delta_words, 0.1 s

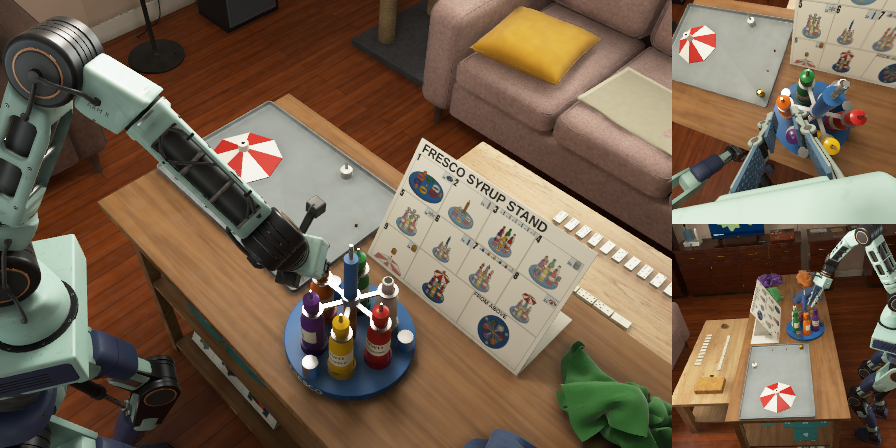R -51 939 704, 15 86 48, 96 -1 -27, 26. Base. Camera 1184, -1 76 65, 100 1 0

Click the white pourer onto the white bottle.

R right 3 down 1 away 53 tipnear 1 cw 3
